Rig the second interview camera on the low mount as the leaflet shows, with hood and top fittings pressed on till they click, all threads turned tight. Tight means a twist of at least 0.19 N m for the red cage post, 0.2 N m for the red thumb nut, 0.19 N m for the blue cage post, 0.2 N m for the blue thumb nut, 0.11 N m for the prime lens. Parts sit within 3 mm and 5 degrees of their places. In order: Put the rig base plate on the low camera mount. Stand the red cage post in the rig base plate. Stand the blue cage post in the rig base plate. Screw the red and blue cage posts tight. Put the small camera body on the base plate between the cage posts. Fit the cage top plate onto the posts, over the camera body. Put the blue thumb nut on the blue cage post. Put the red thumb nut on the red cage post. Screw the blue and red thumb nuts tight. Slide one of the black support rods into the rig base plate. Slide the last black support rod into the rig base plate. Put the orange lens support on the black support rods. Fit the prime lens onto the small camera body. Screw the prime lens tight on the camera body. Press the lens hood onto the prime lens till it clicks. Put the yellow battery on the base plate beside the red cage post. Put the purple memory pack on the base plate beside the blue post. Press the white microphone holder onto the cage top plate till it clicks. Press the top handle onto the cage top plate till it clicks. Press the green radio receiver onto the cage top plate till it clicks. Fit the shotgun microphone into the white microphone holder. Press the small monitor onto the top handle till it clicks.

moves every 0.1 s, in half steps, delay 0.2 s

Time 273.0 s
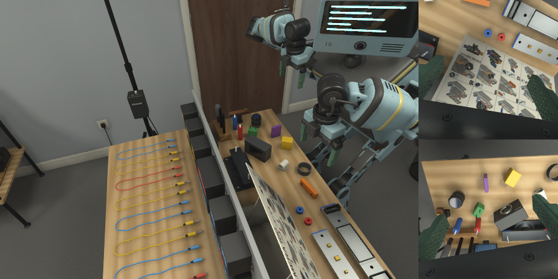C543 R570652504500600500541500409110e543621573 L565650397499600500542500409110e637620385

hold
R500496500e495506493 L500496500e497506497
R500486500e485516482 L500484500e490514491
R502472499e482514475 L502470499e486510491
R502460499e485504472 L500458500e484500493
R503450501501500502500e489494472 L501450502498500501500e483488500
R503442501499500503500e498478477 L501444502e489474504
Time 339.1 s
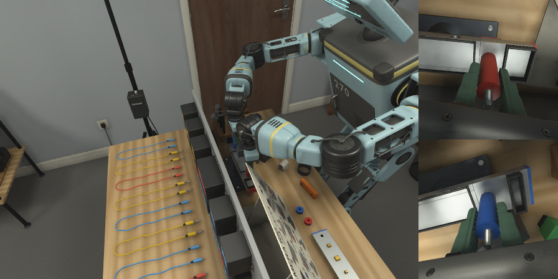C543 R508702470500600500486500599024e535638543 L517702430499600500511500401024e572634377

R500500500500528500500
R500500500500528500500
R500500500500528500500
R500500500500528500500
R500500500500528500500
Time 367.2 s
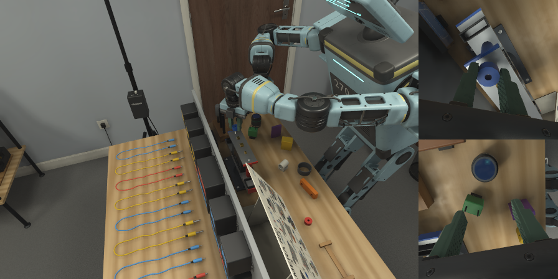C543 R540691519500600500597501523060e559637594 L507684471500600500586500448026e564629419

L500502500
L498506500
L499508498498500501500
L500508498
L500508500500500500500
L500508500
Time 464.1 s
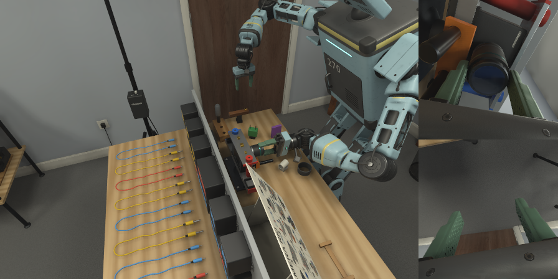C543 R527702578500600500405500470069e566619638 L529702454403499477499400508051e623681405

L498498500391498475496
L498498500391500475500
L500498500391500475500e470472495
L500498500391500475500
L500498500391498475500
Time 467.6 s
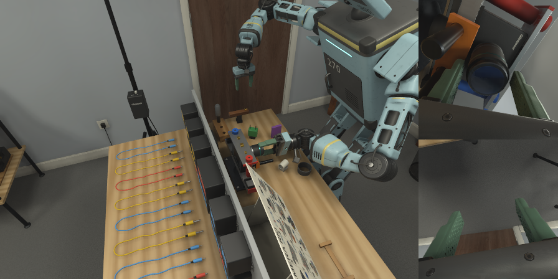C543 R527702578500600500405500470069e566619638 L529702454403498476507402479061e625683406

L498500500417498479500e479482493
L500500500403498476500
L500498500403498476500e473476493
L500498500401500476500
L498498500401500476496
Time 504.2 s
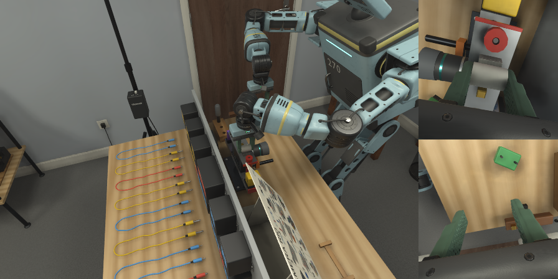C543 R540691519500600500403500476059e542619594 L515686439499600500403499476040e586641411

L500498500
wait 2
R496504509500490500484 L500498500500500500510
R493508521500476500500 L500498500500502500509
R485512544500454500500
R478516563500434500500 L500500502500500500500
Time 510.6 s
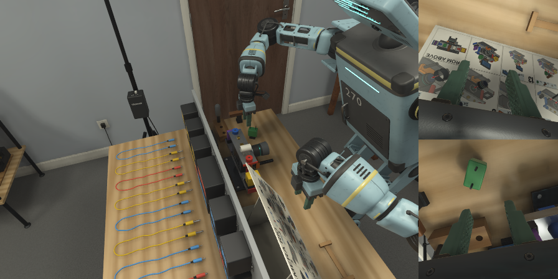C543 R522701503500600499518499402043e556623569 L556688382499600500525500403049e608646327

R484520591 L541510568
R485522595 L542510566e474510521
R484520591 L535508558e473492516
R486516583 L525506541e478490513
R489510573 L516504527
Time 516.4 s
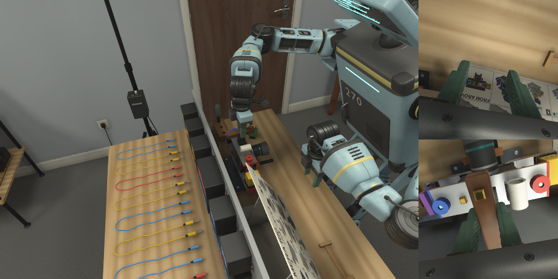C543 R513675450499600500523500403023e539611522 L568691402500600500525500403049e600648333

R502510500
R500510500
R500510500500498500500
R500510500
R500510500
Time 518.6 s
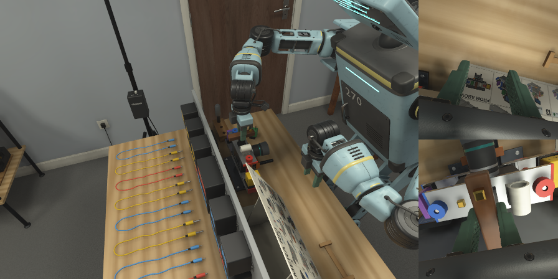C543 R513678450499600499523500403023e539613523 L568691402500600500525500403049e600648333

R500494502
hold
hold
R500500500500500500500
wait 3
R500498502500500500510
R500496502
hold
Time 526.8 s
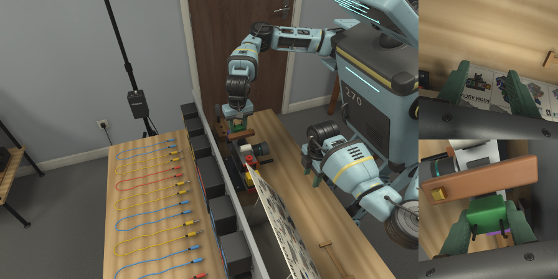C543 R510680461500600499403500476043e540613532 L568691402500600500525500403049e600648333

R502512500
R500514500
R500512500
R500512500
R500516500
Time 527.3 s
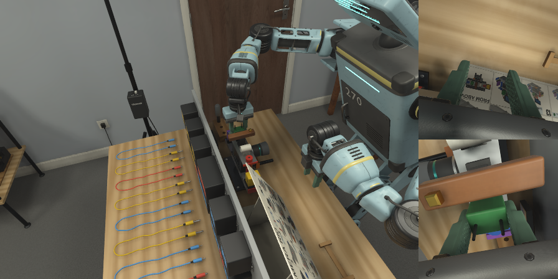C543 R510682461500600499403500476043e540614532 L568691402500600500524500403049e600648333

R500522500
R500526500
R500530500
R500534500
R500538500
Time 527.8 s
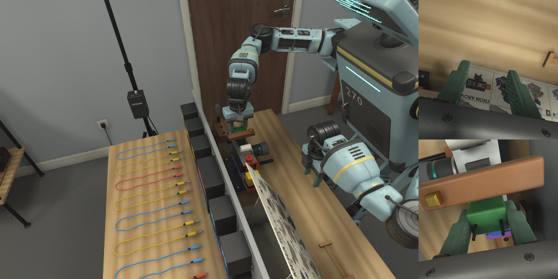C543 R510682461500600499403499477043e540615531 L569691402499600500524500403049e600648333

R496502499500500500500 L496502499
R499502498
hold
hold
hold
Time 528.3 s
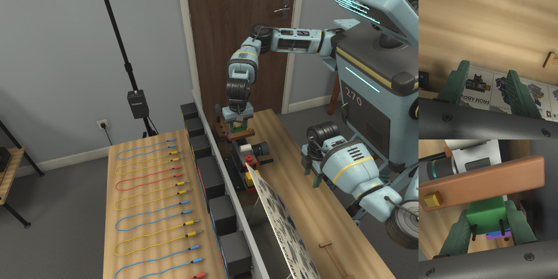C543 R510682461500600499403500477043e540615531 L568691402500600500525500403049e600649333

hold
R500500498498500500500
R500496498
hold
hold
R500496498498500500510
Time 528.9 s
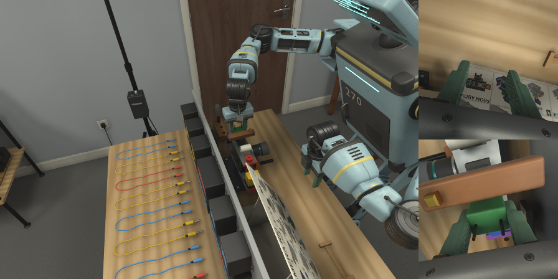C543 R510682461500600499403500477043e540615532 L568691402500600500525500403049e600648333

hold
R500500500
R500502500
R500494500
R500484500
R499470506
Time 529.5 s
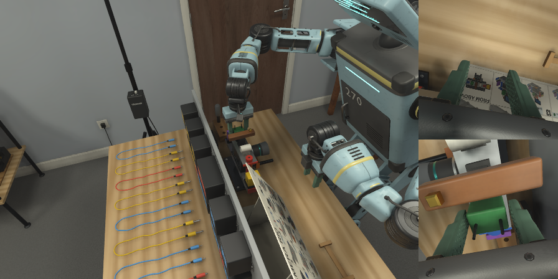C543 R510682460500600498403500477053e540615532 L568691402500600500524500403049e600648333

R496464516502498500500
R491466539506496501500
R485478562507494504500
R479496588509490504500
R473510605509488504500
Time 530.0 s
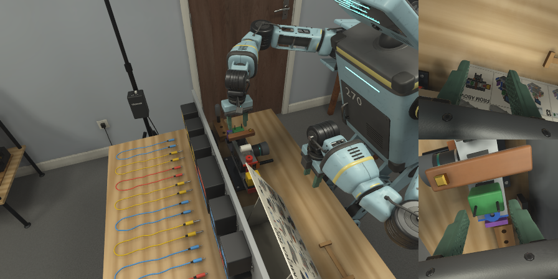C543 R509674464499600500403499475053e541611535 L568691402499600500524500403049e601648333

R471520610511488505500e522502563
R471528610513488505500e523506559
R470536608513486505500e522512553
R470544606512486503500e521518548
R467544601512488503500e521516542
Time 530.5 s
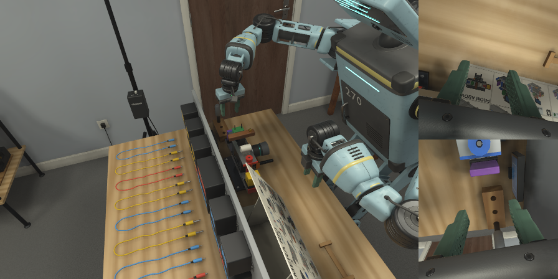C543 R501678494493599510407498464053e547613554 L568691402500600500524500403049e601648333

R468546599514488503500e518520535
R468538591511490505500e516516528
R471530579509490504500
R480522557508494502500
R488510534506496501500
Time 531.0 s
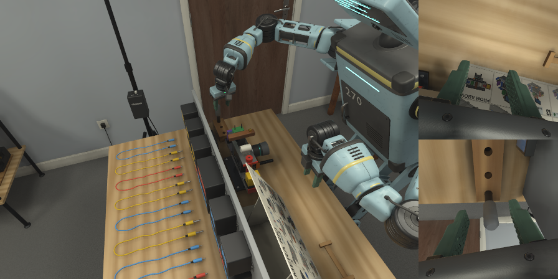C543 R492689521489597520411499454053e552617563 L568691402499600500524500403049e601648333

R494504515
hold
hold
hold
R498514501500500500494
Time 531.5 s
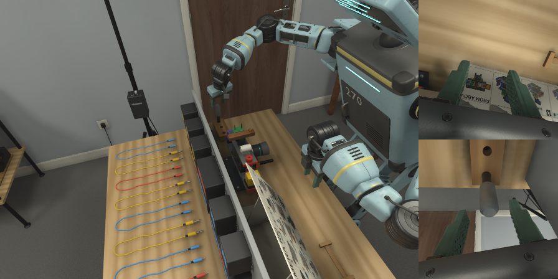C543 R490691527487597523413500451053e553618564 L568691402500600500525500403049e601648333

R495528505
R494544509
R493550511
R495546511
R496534507
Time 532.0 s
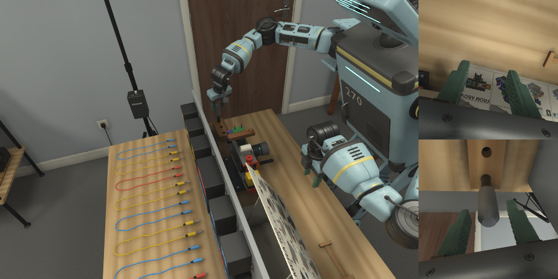C543 R489700529487597523413500451047e552621563 L568691402500600500524500403049e601648333

R497522505498502500500
R499512504498502500460
R500504500500500502460
R500502500500500500460
R500500500500500500469
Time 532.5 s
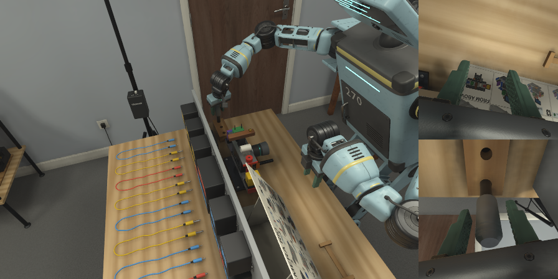C543 R488706530487597522413499452032e552624563 L568691402500600500524500403049e601648333

R500498500
R500488500
R500472500
R500454500
R500444500
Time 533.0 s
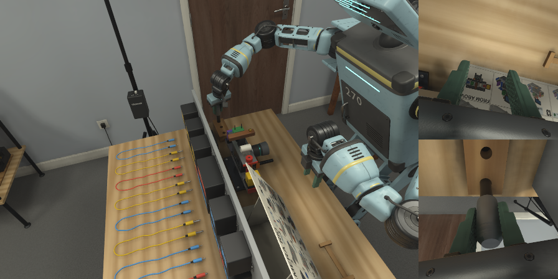C543 R488704530487597522413500452027e552624563 L568691402500600500524500403049e601648333

R500452500e501474502
R500464500
R500482500
hold
R500500500
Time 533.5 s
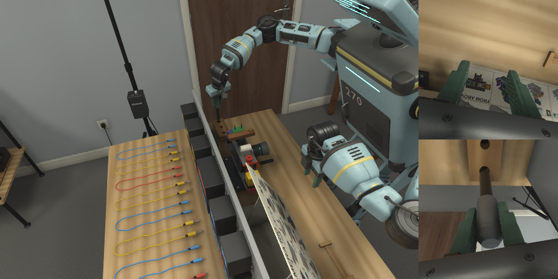C543 R488692530487597522413499451027e553618565 L568691402500600500525500403049e601648333

hold
R500498498
R502490490499504504500
R503478478496510509500
R508458459491522520500
R515442438484534531500
R520428416476542540500
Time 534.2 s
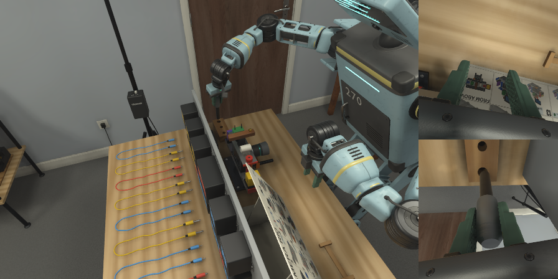C543 R489689527484596521410494457027e554616566 L568691402500600500524500403049e601648333

R525426405469548544500
R529432398462550546500
R532438394458550546500e493486488
R538448394453548542500e484486473
R542456393449546539500e476496463
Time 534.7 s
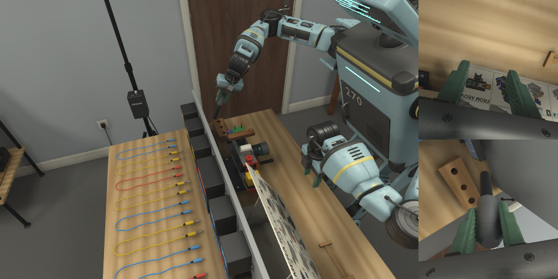C543 R495670503453588509412453503027e555612566 L568691402500600500524500403049e601648333

R549466390446544538500
R554472387440540537500
R562484389436536534500
R567490393432534533500e455544405
R576500399429530532500e460558394
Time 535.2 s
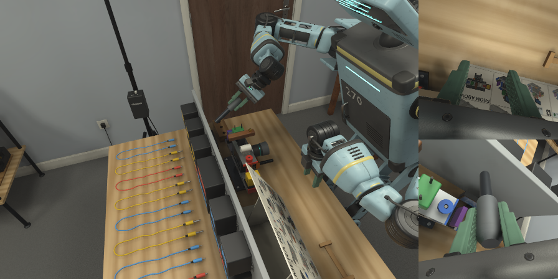C543 R508660474425566494445443561027e546616551 L568691402500600500524500403049e601648333

R581508404427524530500e467552379
R581518421437518524500e476514369
R578526439448512518500e489470357
R575530452457508514500e503442349
R567540471471504508500e526420340
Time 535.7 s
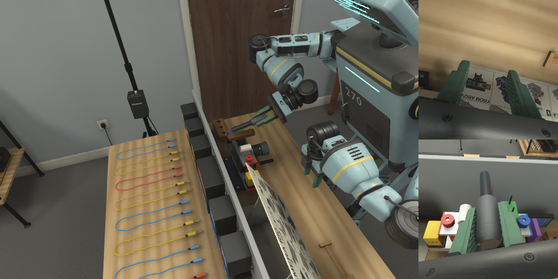C543 R530663449409536481473483595027e538622518 L568691402500600500525500403049e600649333

R557552485483504504500e546414334
R544554498489504502500e554446359
R529564509494502501500e542498403
R513562515e521524447
R497546514e501530486
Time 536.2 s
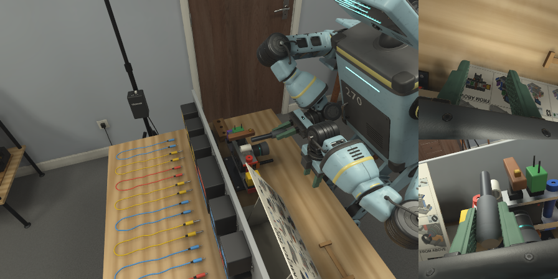C543 R545675443406525477476501597027e548608480 L568691402500600500524500403049e601648333

R492528508e492524506
Re494514509
hold
hold
hold
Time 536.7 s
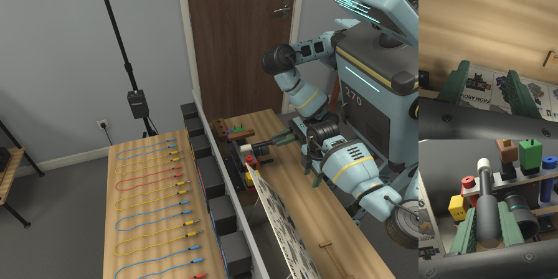C543 R545684446406525477477502597027e548613479 L568691402499600500524500403049e601648333

R498500500
R496500499
R494498501
R492498500
R490500498
R488500497
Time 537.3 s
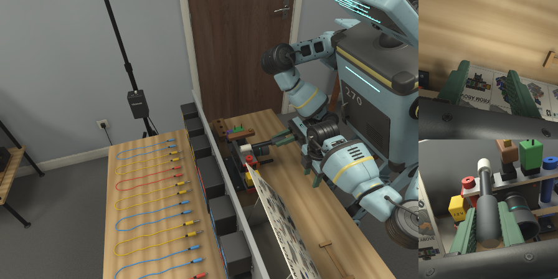C543 R544684446406525477477502597027e548612479 L568691402500600500524500403049e601648333

R488500497
R488498497
R490500498
R492500498
R494500499
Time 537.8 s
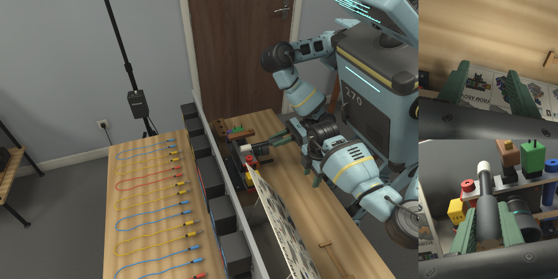C543 R541684445406525477477502597027e547611481 L568691402500600500524500403049e601648333

hold
hold
hold
R494500499
R484500496
R473498493
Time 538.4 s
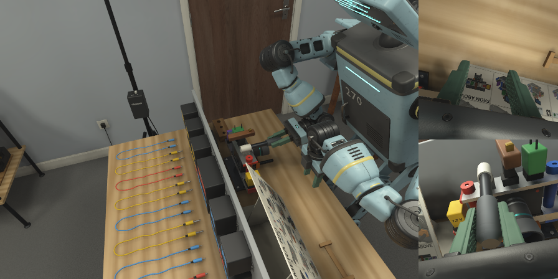C543 R540684445406525477477502597027e547611481 L568691402500600500524500403049e601648333

R465498492
R463500491
R465500492e498486510
R465498492e501484506
R465498492
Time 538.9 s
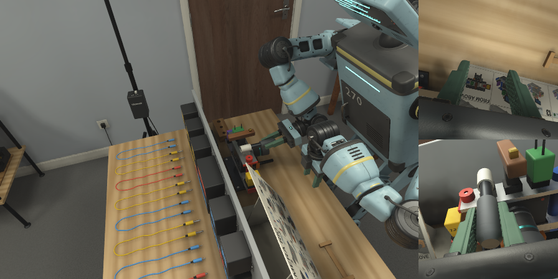C543 R532684443406525477477502597027e546608484 L568691402500600500524500403049e601648333

R471500493
R479500495
R486500497
R490500498
hold
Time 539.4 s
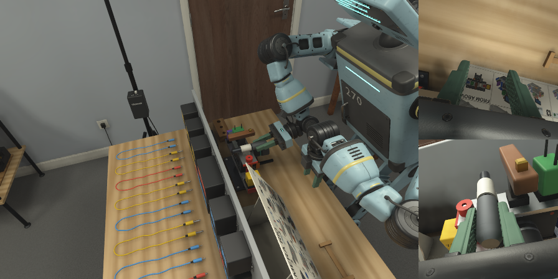C543 R524684441406525477477502597027e546606486 L568691402500600500524500403049e601648333

hold
hold
R496500499500500500510
hold
hold
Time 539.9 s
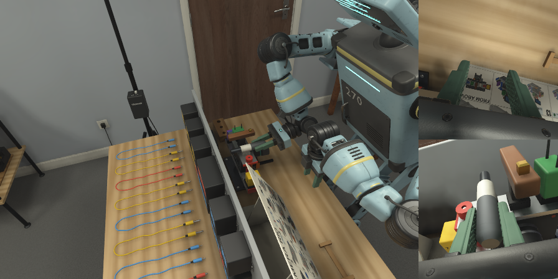C543 R523683441406525477477502597035e546606486 L568691402500600500524500403049e601648333

R502500500
R510498502
R519494505
R535490508
R549484512500500500518e508494485
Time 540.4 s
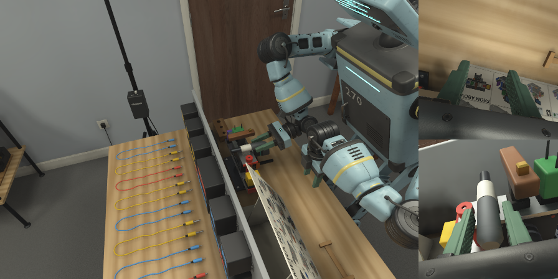C543 R524683441406526477477502597037e546606486 L568691402500600500524500403049e601648333

R551478518497502495500
R539468526494504490500
R505458538484508480500
R472454549474512469500
R447456559467518459500e490436660
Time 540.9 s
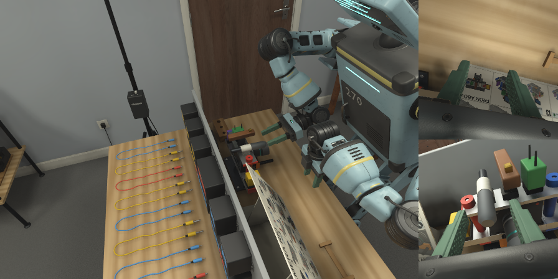C543 R535676447408532478480509598055e545600492 L568691402499600500525500403049e601648333

R433462564464524454500e508444681 Le500498500
R425476571463528450500e522470684
R422498576461532447500e529502670
R421520574463538448500e523546645
R423546572467542447500e514590621
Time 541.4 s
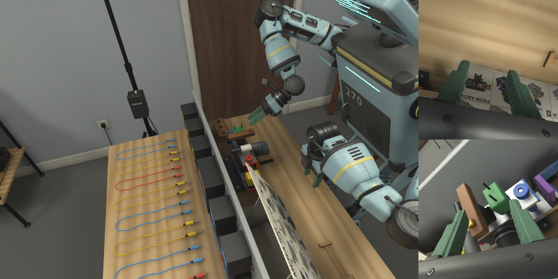C543 R516668465424562482514543589055e548590538 L568691402499600500525500403049e601648333

R426572567471546448500e505598581
R430588559475550449500
R435592548479552450500
R441596541483554451500
R450594537488552456500
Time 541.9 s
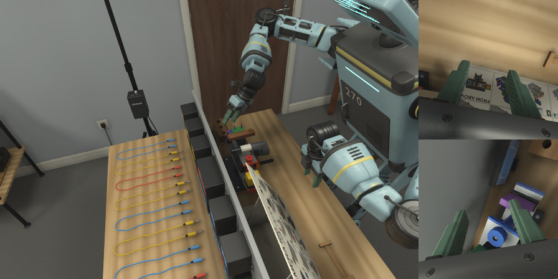C543 R497687482455589490570542558055e548610555 L568691402499600500525500403049e601648333

R455584532492548463500
R468560523496536472500e483534461
R482538514500522484500
R492516506501510494500
R497506503500504498500
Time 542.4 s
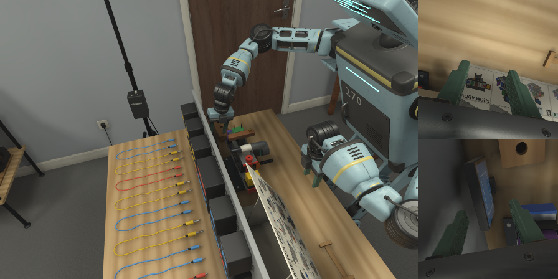C543 R486706489482598495595518524055e543622545 L568691402499600500524500403049e601648333

hold
R500500500
R500502498
R498512500
R496526499500498500500
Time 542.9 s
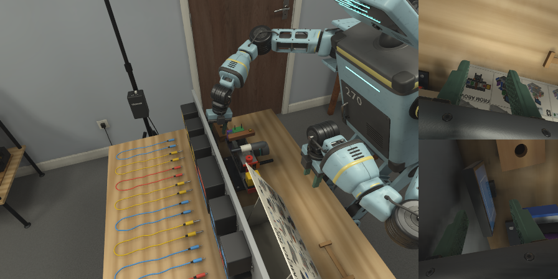C543 R486707489483598495596517522055e543622545 L568691402500600500524500403049e601648333

R494536499
R492538498
R495530497
R497518497500500502460
R500508500500500500460
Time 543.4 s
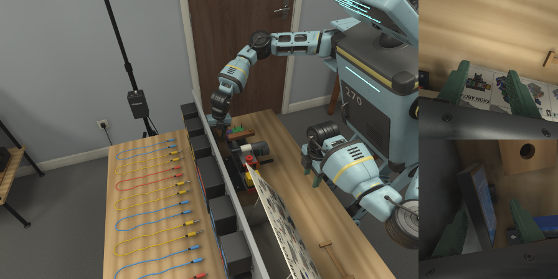C543 R485715489484599495596517523055e542627542 L568691402500600500525500403049e601648333

R500502502500500500460
R500500502500500500465
hold
R500500500
hold
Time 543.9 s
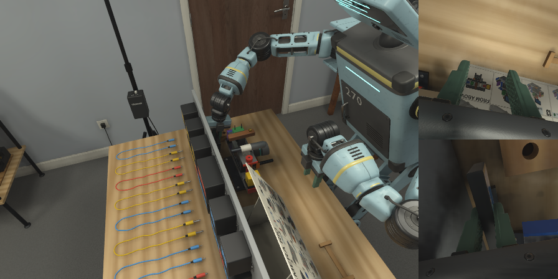C543 R485716489483598495596517523016e542628542 L568691402500600500524500403049e601648333

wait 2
R500492500
R500482500
R498462500
R500446500
R502428500
R506414501500500498500
R513402499501500496500e508446516
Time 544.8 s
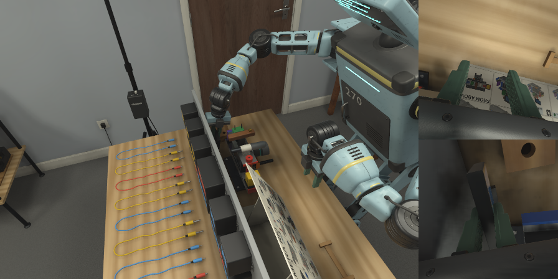C543 R485707489483598495596517523016e543622544 L568691402500600500524500403049e601648333

R520396494501500494500e509442513
R528394486501500494500e510444509
R536394478501500494500
R545396468501500494500
R551404459502500492500
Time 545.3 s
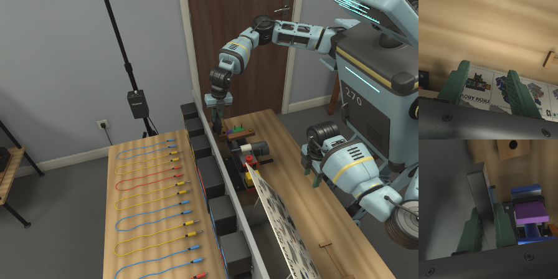C543 R490680487487599496596514523016e546608548 L568691402499600500524500403049e601648333

R556408448502500492500
R558414440502500492500
R559424434501500494500
R562436429501500494500e501454451
R564456423502500492500
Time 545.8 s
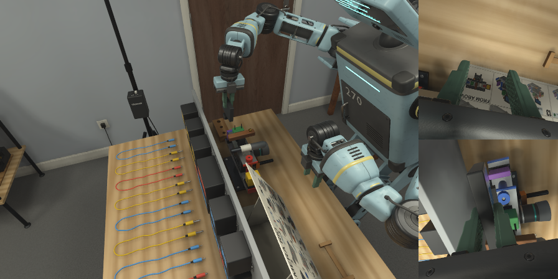C543 R504655474493600498597507524016e547596542 L568691402500600500524500403049e601648333

R560480422502500492500
R547510431501500494500
R535528447499500496500
R520532468499500496500
R510526486
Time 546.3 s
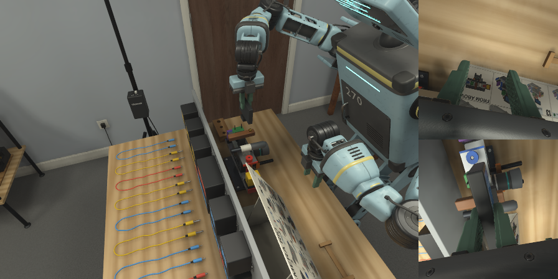C543 R520650455499600499597502524016e545591528 L568691402500600500524500403049e601648333

R503516495
hold
hold
hold
R498500501
